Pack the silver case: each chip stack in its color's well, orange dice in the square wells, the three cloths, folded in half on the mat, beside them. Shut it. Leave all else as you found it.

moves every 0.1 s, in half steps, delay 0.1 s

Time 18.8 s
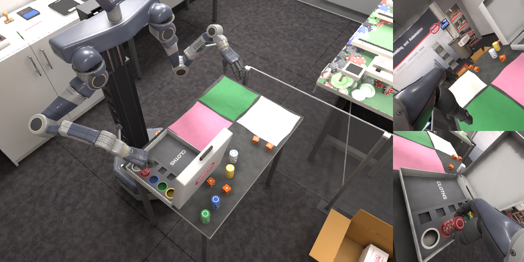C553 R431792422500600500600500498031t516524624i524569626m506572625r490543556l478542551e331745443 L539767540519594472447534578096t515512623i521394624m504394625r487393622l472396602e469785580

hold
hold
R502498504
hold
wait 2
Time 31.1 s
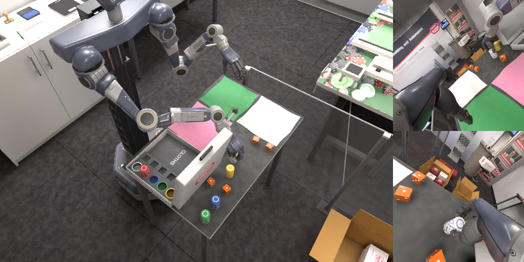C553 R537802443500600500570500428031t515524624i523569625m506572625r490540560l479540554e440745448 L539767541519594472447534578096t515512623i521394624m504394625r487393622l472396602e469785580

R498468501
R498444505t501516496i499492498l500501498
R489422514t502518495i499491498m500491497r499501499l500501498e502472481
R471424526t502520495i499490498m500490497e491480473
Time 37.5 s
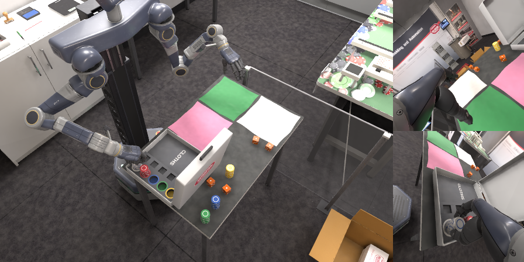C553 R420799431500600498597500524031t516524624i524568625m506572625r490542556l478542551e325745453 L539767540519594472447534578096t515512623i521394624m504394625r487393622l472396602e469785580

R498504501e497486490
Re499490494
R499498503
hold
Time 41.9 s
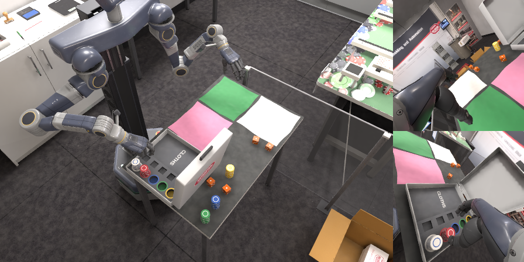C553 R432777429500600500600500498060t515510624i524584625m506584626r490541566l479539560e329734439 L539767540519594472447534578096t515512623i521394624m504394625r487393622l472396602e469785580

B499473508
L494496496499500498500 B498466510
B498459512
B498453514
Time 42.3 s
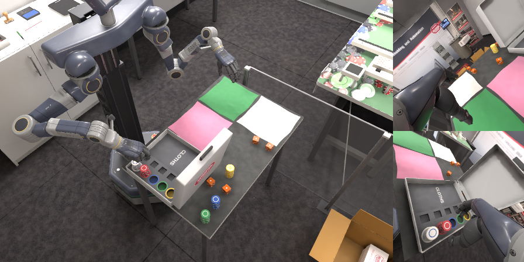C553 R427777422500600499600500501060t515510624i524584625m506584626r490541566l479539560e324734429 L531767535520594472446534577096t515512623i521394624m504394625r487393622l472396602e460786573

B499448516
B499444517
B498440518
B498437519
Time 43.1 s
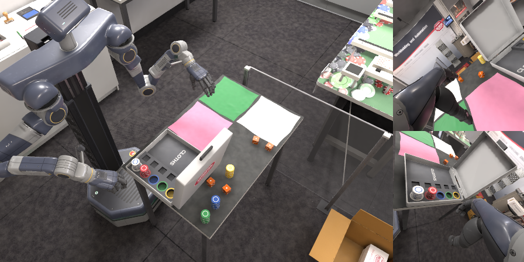C553 R405777385501600500599500512060t515510624i524584625m506584626r490541566l479539560e302734381 L497767510523594474438534570096t515512623i521394624m504394625r487393622l472396602e422786539

L498500501 B497435519
B498438518
B498442518
B498446517
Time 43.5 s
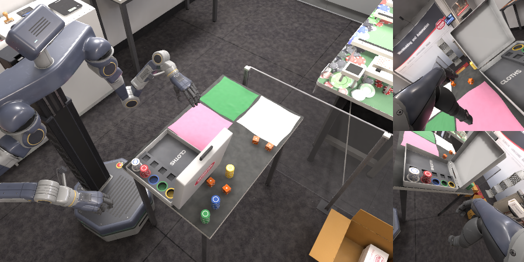C553 R395777364501600500598499518060t515510624i524584625m506584626r490541566l479539560e293734354 L479767493524594476434534566096t515512623i521394624m504394625r487393622l472396602e402786519

B498450515
B499456513
B499463511
B499470509
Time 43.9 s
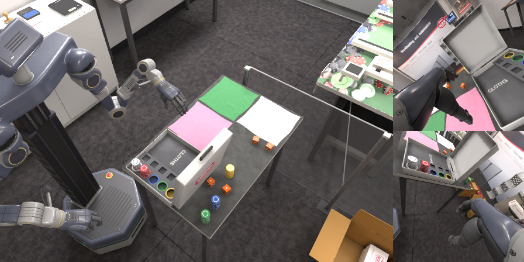C553 R388777347501600500597499522060t515510624i524584625m506584626r490541566l479539560e286734332 L466767480526594477430534563096t515512623i521394624m504394625r487393622l472396602e388786502

B499477507
B499484505
B499492502
hold
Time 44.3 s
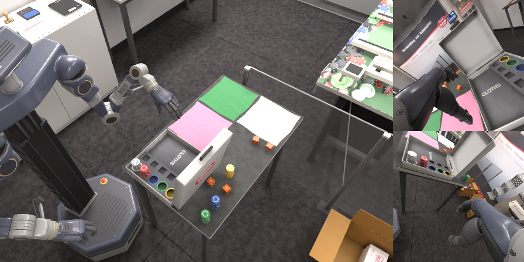C553 R385777339501600500597499525060t515510624i524584625m506584626r490541566l479539560e284734322 L460767474526594478429534561096t515512623i521394624m504394625r487393622l472396602e381786494

hold
hold
hold
hold
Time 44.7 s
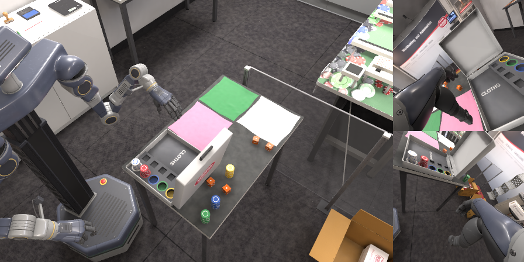C553 R385777339500600500597500525060t515510624i524584625m506584626r490541566l479539560e283734321 L460767474526594477429534561096t515512623i521394624m504394625r487393622l472396602e381786494

hold
B501496505
B504491512
B507484520
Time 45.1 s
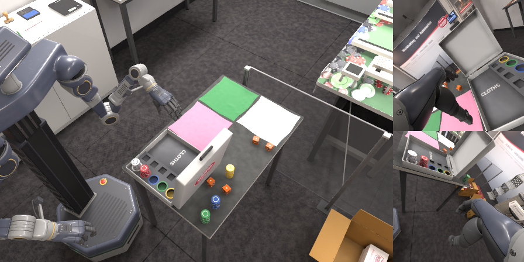C553 R385777339501600500597500525060t515510624i524584625m506584626r490541566l479539560e284734321 L459767474526594478429534561096t515512623i521394624m504394625r487393622l472396602e381786493

B509478527
B512472535
B515467542
B517463548
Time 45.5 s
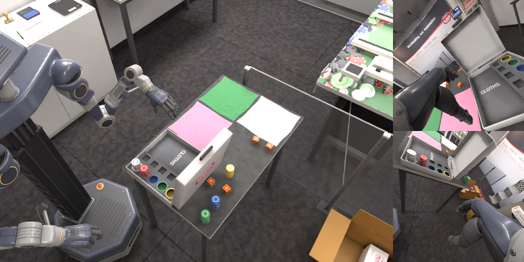C553 R393777334501600500594500533060t515510624i524584625m506584626r490541566l479539560e293734307 L455767475528594480424534555096t515512623i521394624m504394625r487393622l472396602e376786487

B519458554
B521454560
B523450565
B525446569
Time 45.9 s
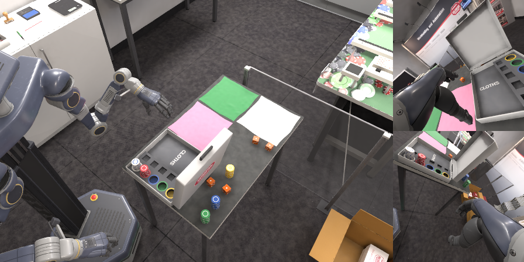C553 R409777325501600500588500548060t515510624i524584625m506584626r490541566l479539560e316734283 L447767475531594485416534541096t515512623i521394624m504394625r487393622l472396602e367786474

B527443573
B529442577
B529440579
B530439580
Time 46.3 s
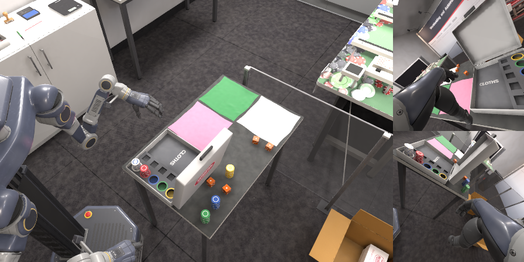C553 R433777318501600500574499567060t515510624i524584625m506584626r490541566l479539560e352734256 L437767473534594492409535522096t515512623i521394624m504394625r487393622l472396602e359786454

B530438580
B530438580
B529439580
B529440579
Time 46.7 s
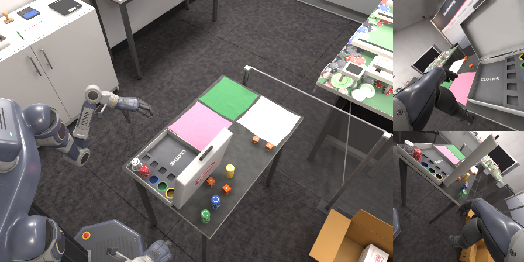C553 R462777317501600500555499583060t515510624i524584625m506584626r490541566l479539560e398734237 L426767468534594501406534498096t515512623i521394624m504394625r487393622l472396602e355786431

B528442576
B527444573
B525447569
B523450565
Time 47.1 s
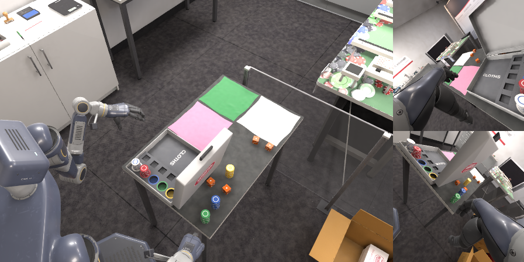C553 R488777323500600500534499594060t515510624i524584625m506584626r490541566l479539560e445734230 L418767461533594509409534476096t515512623i521394624m504394625r487393622l472396602e357786408

B521454560
B519458554
B517463548
B515468541
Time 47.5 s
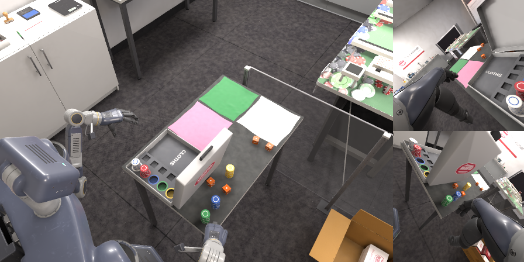C553 R507777332500600500516499599060t515510624i524584625m506584626r490541566l479539560e482734233 L412767455531594515415534459096t515512623i521394624m504394625r487393622l472396602e363786391

B512473534
B509478527
B506485519
B503491511
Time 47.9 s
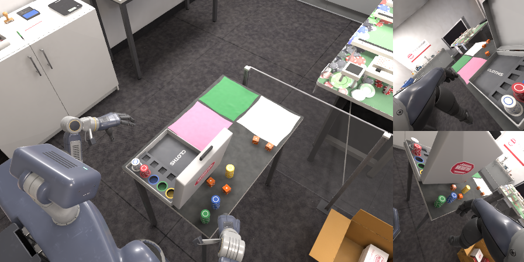C553 R517777339500600500505500600060t515510624i524584625m506584626r490541566l479539560e504734237 L410767450529594518420534450096t515512623i521394624m504394625r487393622l472396602e368786381

hold
hold
hold
hold
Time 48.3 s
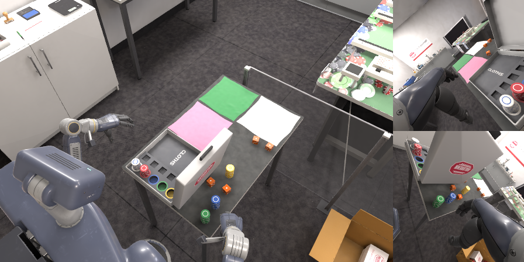C553 R519777340500600500503500600060t515510624i524584625m506584626r490541566l479539560e507734238 L409767449529594519421534449096t515512623i521394624m504394625r487393622l472396602e369786380

hold
R492504511
R480510526500502500500
R469518541500504500500
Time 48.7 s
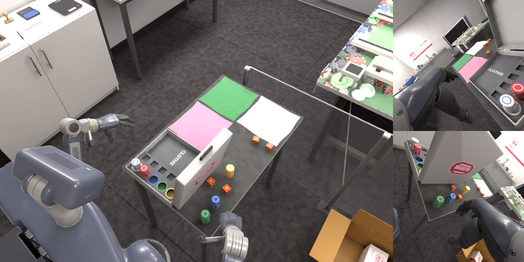C553 R518777342500600501503499600060t515510624i524584625m506584626r490541566l479539560e508734239 L409767449529594519421534449096t515512623i521394624m504394625r487393622l472396602e369786380

R464522552500504500500
R460522557500504500500
R460524557500506500500
R461526556500506500500
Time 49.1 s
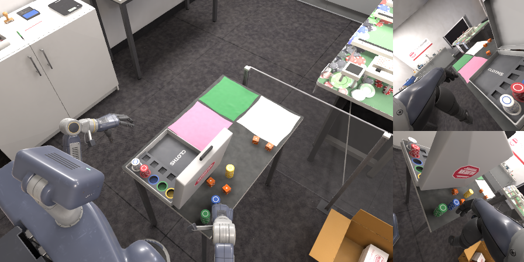C553 R511782353500600500506500600060t515510624i524584625m506584626r490541566l479539560e516739249 L409767450529594519421534449096t515512623i521394624m504394625r487393622l472396602e369786380

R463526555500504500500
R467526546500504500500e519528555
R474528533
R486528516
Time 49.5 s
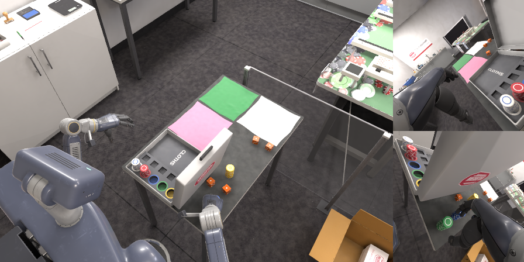C553 R503788365499600500510501600060t515510624i524584625m506584626r490541566l479539560e521746263 L409767450529594519421534449096t515512623i521394624m504394625r487393622l472396602e369786380

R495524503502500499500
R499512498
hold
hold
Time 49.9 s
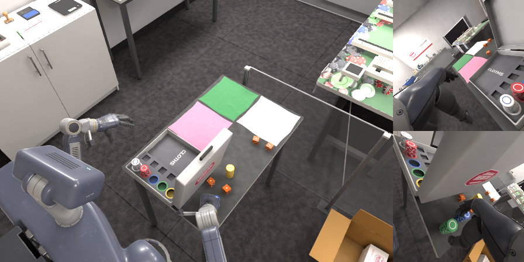C553 R501793367500600500510500599060t515510624i524584625m506584626r490541566l479539560e521749266 L409767449529594519421534449096t515512623i521394624m504394625r487393622l472396602e369786380

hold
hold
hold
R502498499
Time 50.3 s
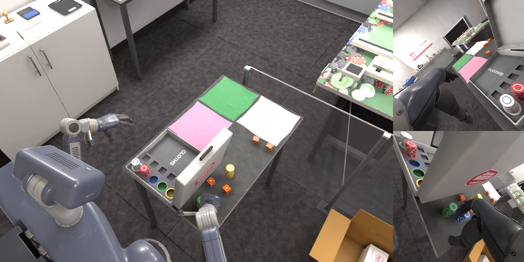C553 R501793367500600500510500599060t515510624i524584625m506584626r490541566l479539560e521749266 L409767450529594519421534449096t515512623i521394624m504394625r487393622l472396602e369786380

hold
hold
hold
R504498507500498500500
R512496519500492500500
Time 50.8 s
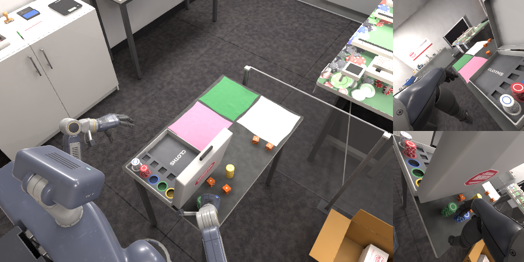C553 R501793367500600500510500599060t515510624i524584625m506584626r490541566l479539560e521749266 L409767450529594519421534449096t515512623i521394624m504394625r487393622l472396602e369786380

R522496529500488500500
R528494537500486500500
R530494541500484500500
R530494541502484499500e523476540
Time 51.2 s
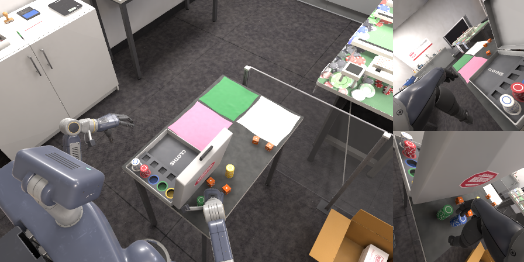C553 R506792373500600500502500600060t515510624i524584625m506584626r490541566l479539560e525746272 L409767450529594519421534449096t515512623i521394624m504394625r487393622l472396602e369786380

R525496536502486499500
R522500529502488499500
R511506517
R505510506500498500500
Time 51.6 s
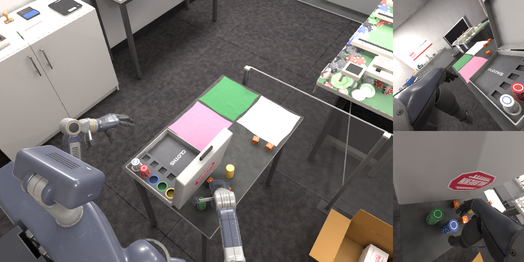C553 R512792382500600500491500600060t515510624i524584625m506584626r490541566l479539560e529742279 L409767450529594519421534449096t515512623i521394624m504394625r487393622l472396602e369786380

R502508499
R499502498
hold
hold
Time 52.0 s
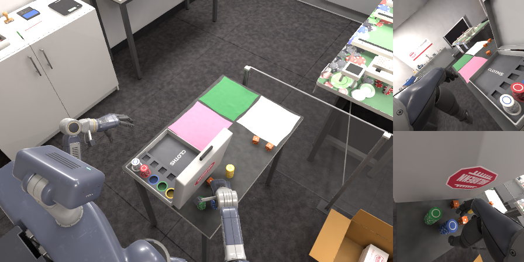C553 R513794383500600500490500599060t515510624i524584625m506584626r490541566l479539560e529743280 L409767450529594519421534449096t515512623i521394624m504394625r487393622l472396602e369786380

hold
R499512498t500501500i500499500m500499500
R500526500t501506500i500497500m500497499r500500499l500500499
R500530500t500502500i500498500m500498500r500500501l500499500
R499530498t500505500i500498500m500498500r500499500
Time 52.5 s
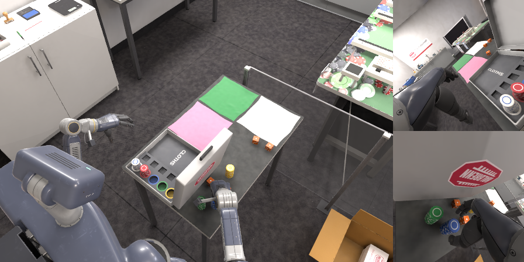C553 R513797383500600500490500599055t515512624i524582625m506582625r490541565l479539559e528745280 L409767450529594519421534449096t515512623i521394624m504394625r487393622l472396602e369786380

R499526498t500499500r500500501l500500501
R499518498
hold
R499502498m500501500
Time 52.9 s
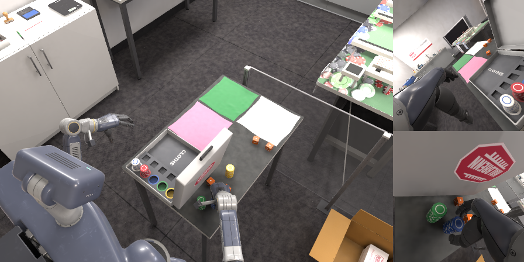C553 R513803383500600500490500599054t515513624i524581625m506581625r490540566l479539560e526748280 L409767450529594519421534449096t515512623i521394624m504394625r487393622l472396602e369786380

Rt500499500
hold
Rt500504500i500496500m500496500
Rt500505500i500495500m500495500
Rt500505500i500495500m500495500
Rt500504500i500495500m500495500
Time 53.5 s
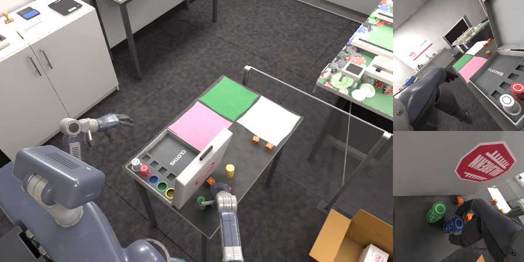C553 R513803383500600500490500599049t515515624i524578625m506579625r490540566l479539560e526748280 L409767450529594519421534449096t515512623i521394624m504394625r487393622l472396602e369786380

Rt500504500i500495500m500495500
Rt500504500i500495500m500495500
Rt500504500i500495500m500495500
Rt500504500i500495500m500495500
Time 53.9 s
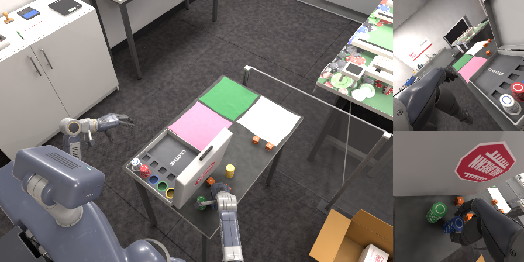C553 R513803383500600500490500599038t515520624i524572625m506573625r490540566l479539560e526748280 L409767450529594519421534449096t515512623i521394624m504394625r487393622l472396602e369786380

Rt500504500i499500500m500499500
Rt500507499i499497499m500497499r500500499l500500499
Rt501515496i499493498m500493497r500500497l500500497
Rt502521494i499488497m499489496l501500497
Rr500500497
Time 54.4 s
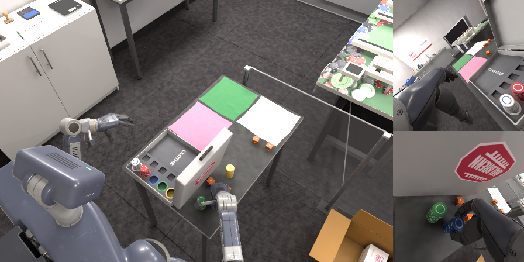C553 R513803383500600500490500599033t515522624i524570625m506571625r490540565l479539559e526748280 L409767450529594519421534449096t515512623i521394624m504394625r487393622l472396602e369786380

Rt501521495i499488498m500489497r500500497l501501497
hold
Rr500500497l500500498
Ri498489497r500500497l500500498
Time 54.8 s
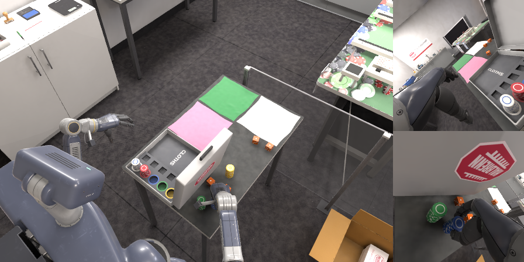C553 R513803383500600500490500599032t515523624i524569626m506570625r490540562l479540555e526748280 L409767450529594519421534449096t515512623i521394624m504394625r487393622l472396602e369786380

R498496496
R501482493t502521494r500501497l500501498e506486495
R502466483e509476486
R490464458
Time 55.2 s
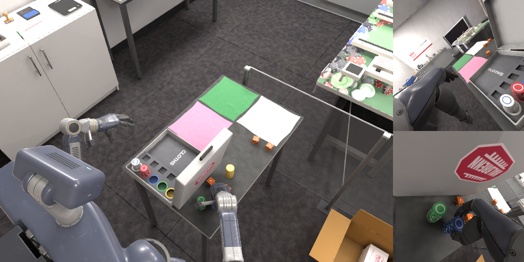C553 R513801383500600500490500599032t515523624i524569625m507570625r491540559l479540553e527747280 L409767450529594519421534449096t515512623i521394624m504394625r487393622l472396602e369786380

R475468434r499501499l500501499
R461476424
R453486425500502500500
R445490432500508500500r500501499l500500499e466502439
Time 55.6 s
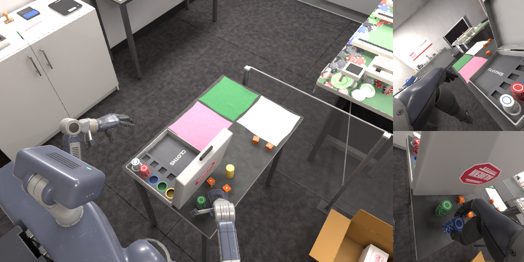C553 R509795370500600500490500600032t515523624i524569625m507570625r490542557l478541552e524744267 L409767450529594519421534449096t515512623i521394624m504394625r487393622l472396602e369786380

R437490438500510500500
R430490444498512501500
R428490447498514501500
R428488452500514500500
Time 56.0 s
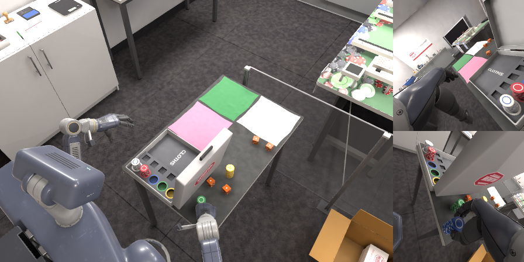C553 R495793356500600500498500600032t515523624i524569625m507570625r490542556l478541551e515747254 L409767450529594519421534449096t515512623i521394624m504394625r487393622l472396602e369785380

R426488457498516501500
R420490476498520501500
R419490499500524500500
R423490526500528500500
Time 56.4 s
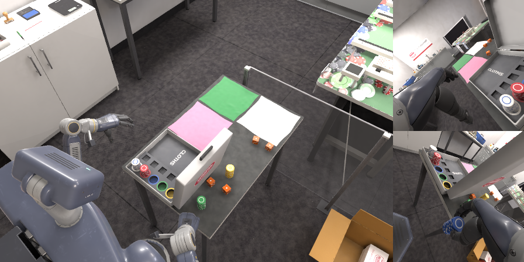C553 R479791347500600500511500599032t515523624i524569625m507570625r490543556l478541551e505755250 L409767449529594519421534449096t515512623i521394624m504394625r487393622l472396602e369785380

R430492547500528500500
R432494555499528498500e423608643
R434494554499528498500e400584628
R441494546500524500500e380560591
